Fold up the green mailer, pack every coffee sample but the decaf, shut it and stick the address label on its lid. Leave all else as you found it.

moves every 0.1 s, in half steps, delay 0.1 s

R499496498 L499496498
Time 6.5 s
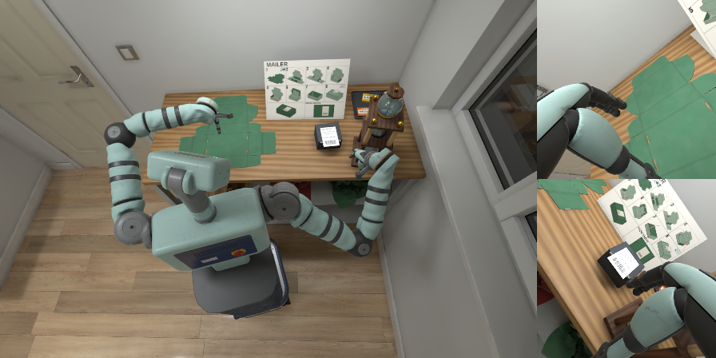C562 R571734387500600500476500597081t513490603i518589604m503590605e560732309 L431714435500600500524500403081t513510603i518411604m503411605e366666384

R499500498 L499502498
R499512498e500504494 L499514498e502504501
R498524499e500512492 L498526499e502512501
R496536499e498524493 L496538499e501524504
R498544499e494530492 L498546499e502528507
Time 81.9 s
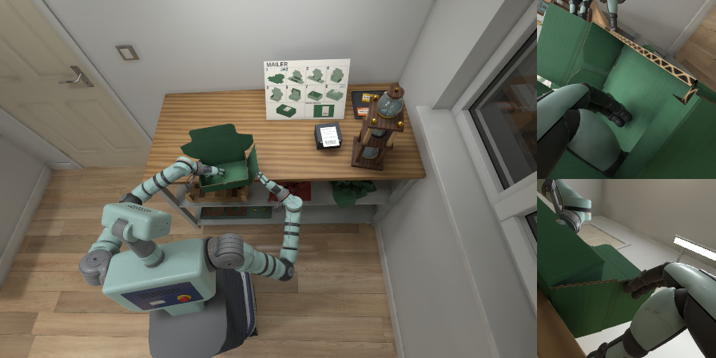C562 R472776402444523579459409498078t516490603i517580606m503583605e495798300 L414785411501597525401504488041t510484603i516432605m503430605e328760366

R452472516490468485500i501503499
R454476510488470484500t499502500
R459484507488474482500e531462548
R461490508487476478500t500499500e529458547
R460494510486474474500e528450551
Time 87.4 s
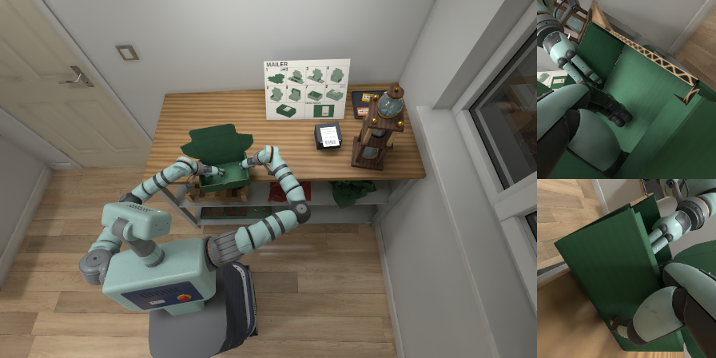C562 R453783420482592535402487485005t513532602i518549603m504551603e512749345 L414785411501597525401504488041t510485603i516433605m503430605e328760366

Rt502521490i499488495m500494498 L494516500
Rt502523489i499486494m500493497 L495510503499498502500
R496496501t503524489 L495504505499494502500
R496496507500502500500t503525488i499484494m500492497 L496504515499498502500
R499496518500506500500t504526487i499483493m500491496 L496504528499504502500
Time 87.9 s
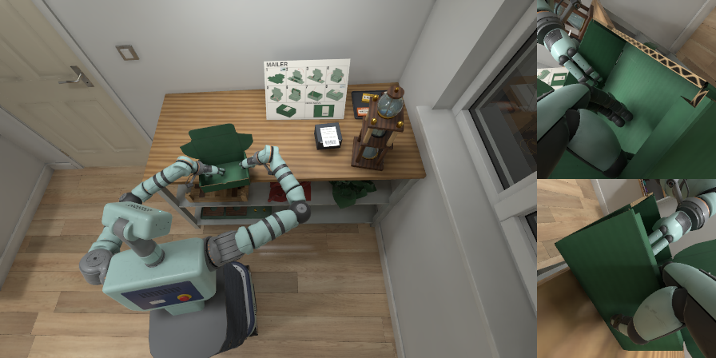C562 R453783421482592535402486485004t513533602i517549604m504550604e512749345 L414785412500597525401503486044t512487604i517432605m503430605e328759366

R501496534500510500500t504525487 L497506549499510502500
R502496544500514500500t505526486i502480491m501489495 L496506567500514500500
R503496549500516500500t506528484i503480490 L497506574500514500500
R501496548502514501500 L497504574502512501500
R500496537502512501500t505529483m500488495 L497506557502510499500
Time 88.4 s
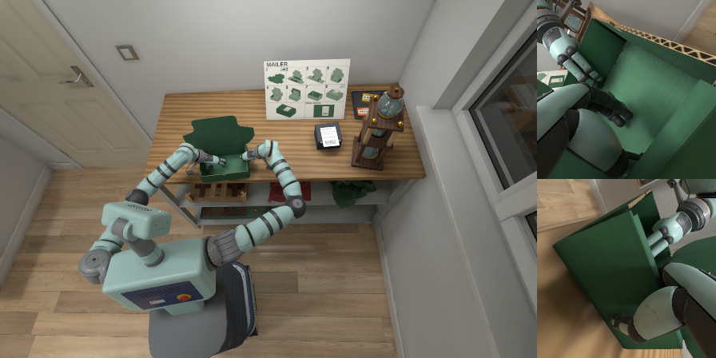C562 R454782432486592536401486496003t513533603i517549605m505550604e508751351 L414785427501597523400502496047t514489604i518430605m503430605e338754367

R500498523502508499500t505530482i499479489m499488494 L497506534502508499500
R500502508514506494500t504528484i499481490m499489494 L495506517
R498508499528504489500t505531481i499479489m500487493
R499512496535504487500t506532480i498478488
R499516496533504486500t506533479
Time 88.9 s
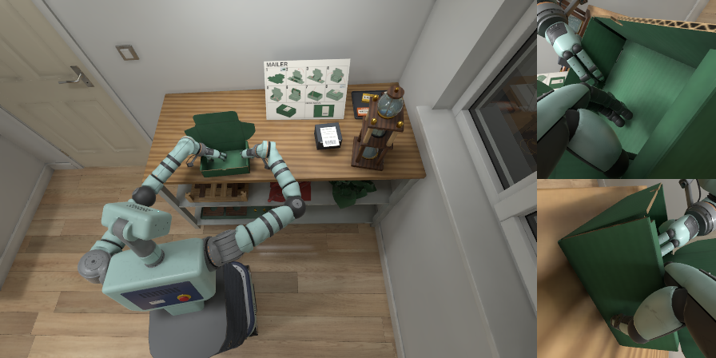C562 R454783437493586550400491500003t512533603i518548604m504550604e508752352 L414785434502597524400502501048t514490604i518430605m503430605e350746366

R501516498519502491500
R500516500t506534478i498477487m499488494
hold
Rt504527485i498483491m500491496
R502518501t502510497i500494498m501497499
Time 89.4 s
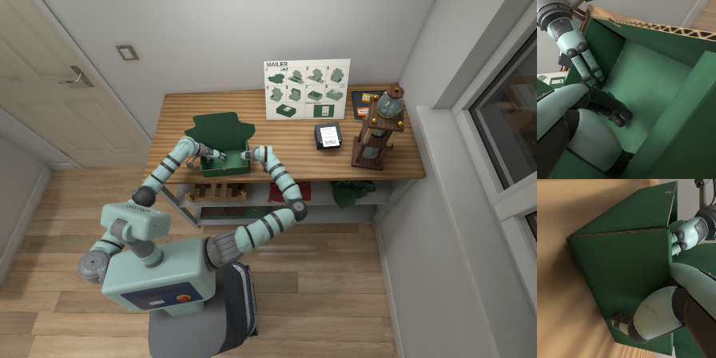C562 R454783436498582557400496502003t512533603i517548604m502550604e510752349 L414785434502597524400502501047t514489604i517430605m503430605e350746366

R502520501t501500500i501500500m501500500
R502524501t501499500i501501500m501501500
R502524501t501498500i501502500m501502500
R502526501i500502500m501502500
R502528501t501494500i500506500m500505500
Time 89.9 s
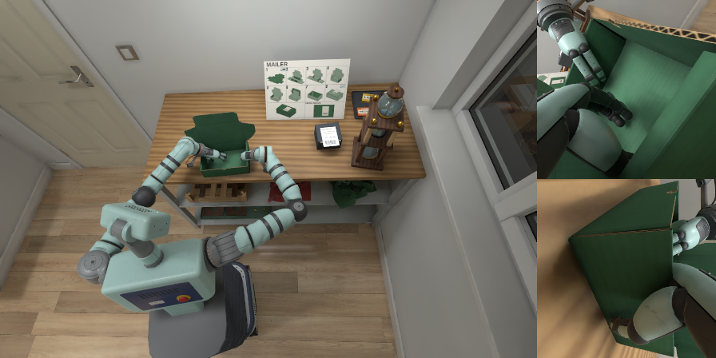C562 R454783436498582557400497502009t512530603i519550604m505552605e510752349 L414785434503597524400502501047t514489604i517430605m503430605e350746366

Rt501492500
R503526503t501492501i499504501
Rt500496501i499502501m499501500
R503524503510498501500
R503514503
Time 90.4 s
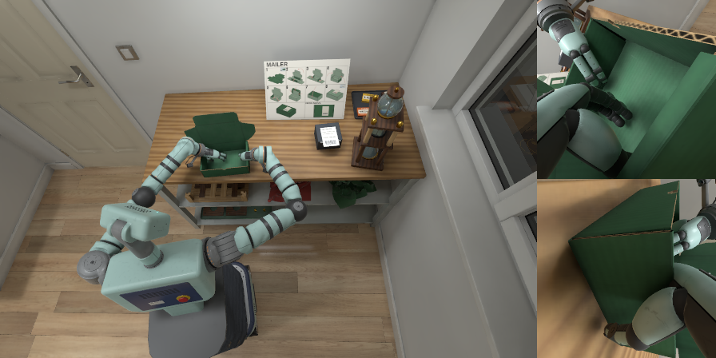C562 R453784436499582557400497502022t513522604i518556605m504556605e510752349 L413785434503597524400503501047t513488604i517430605m503430605e351746366

R503504503
R503494503
R502486501e502508494
R500488500
hold
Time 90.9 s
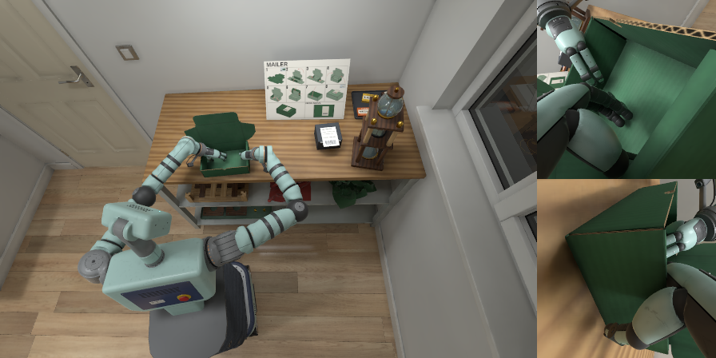C562 R454782437498581559400497501022t513522605i518556605m504556605e510752348 L414785434502597524400502501048t515490604i518431605m503430605e350746366

hold
hold
R497446489491492495500t500495500i500506500m500505500 L494454492500496500500
R496400476483484493500t500489500i500511500m500511500 L492406485500492500500
R495400459488488499500t500484500i500515500m500516500 L479394480501492498500t499501501i500499500e453466514
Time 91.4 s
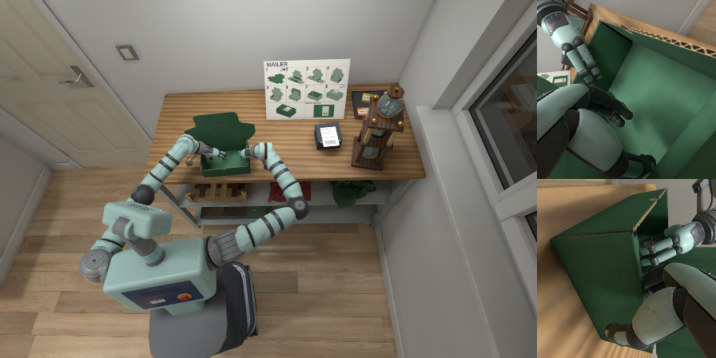C562 R454774436497583556400499497026t513520605i518559605m504559605e510749349 L414778434501597524400502499048t513491604i518430606m503430605e348745367

R499426444495496509500 L466410474501494498500e447472512
R502454430504500522500m500507500 L452434470498496499500
R501474419510502532500t500497500e535522416 L442452470498496499500
R498488410513502537500e529572408 L435460464496492501500t500505500i500495500m500495501
R494502407516500540500 L431458450490484506500t500510500i500490500m500490501
